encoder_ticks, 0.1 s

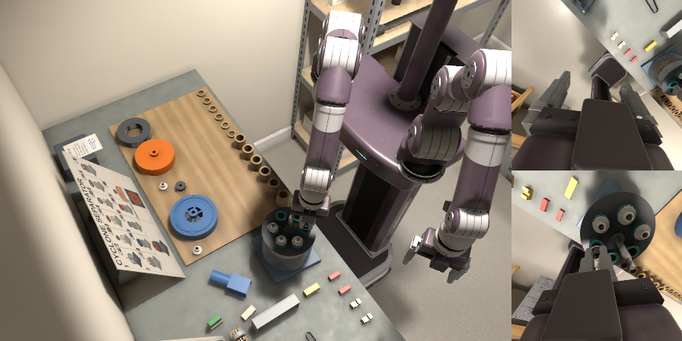R joints -46 36 25 85 0 33 0, 360 122 200, 1 1 -100, 72 -69 0, 14. L joints 52 -2 27 119 0 36 -20, 234 411 320, 0 1 -100, 53 -85 0, 94. Torso joints 851. Base. Camera 806 540 1313, -31 -47 -82, -85 53 1
1526,2455,2337,3014,2049,2428,2045,14,2639,2023,2351,3407,2047,2454,1822,94,851,0,0,2048

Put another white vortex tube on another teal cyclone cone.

1525,2460,2338,3011,2049,2425,2046,0,2639,2023,2350,3407,2047,2454,1822,94,851,0,0,2048
